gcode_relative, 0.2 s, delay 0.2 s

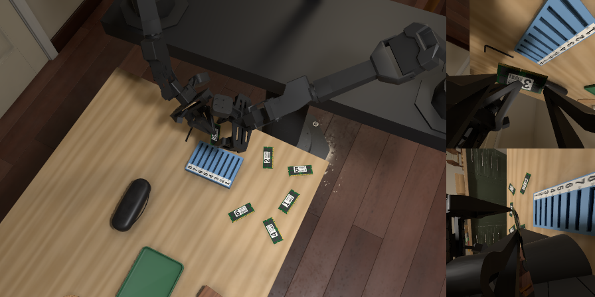R 400 -113 127, 26 79 -56, 23 -61 -76, 3. L 404 -94 137, 19 -64 -74, 95 30 -1, 66. Camera 852 153 1162, -37 -19 -91, -40 92 -3

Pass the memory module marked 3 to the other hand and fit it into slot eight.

T1 G91 G1 X4.4 Y-6.6 Z4.2 A-4.3 B-1.9 C-2.3 S0.0
T2 G91 G1 X-0.9 Y33.1 Z8.9 A-0.4 B-0.1 C-0.5 S65.9
